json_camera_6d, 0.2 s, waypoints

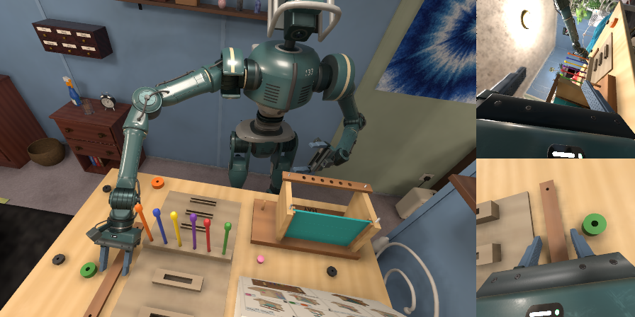R -360 321 633, -16 99 5, -99 -16 5, 56. L 247 -2 809, -86 2 -51, -33 75 58, 110. Base. Camera 719, 9 -72 -69
{"right": {"position": [-0.360, 0.321, 0.633], "rotation": [-0.055, 0.046, -0.997, -0.986, -0.162, 0.047], "gripper": 0.056}, "left": {"position": [0.247, -0.002, 0.809], "rotation": [-0.396, -0.665, 0.634, -0.329, 0.747, 0.578], "gripper": 0.110}, "base": [0.000, 0.000, 0.000]}

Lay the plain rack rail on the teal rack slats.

{"right": {"position": [-0.361, 0.322, 0.634], "rotation": [-0.054, 0.046, -0.997, -0.986, -0.163, 0.046], "gripper": 0.056}, "left": {"position": [0.247, -0.002, 0.810], "rotation": [-0.396, -0.665, 0.634, -0.329, 0.747, 0.578], "gripper": 0.110}, "base": [0.000, 0.000, 0.000]}
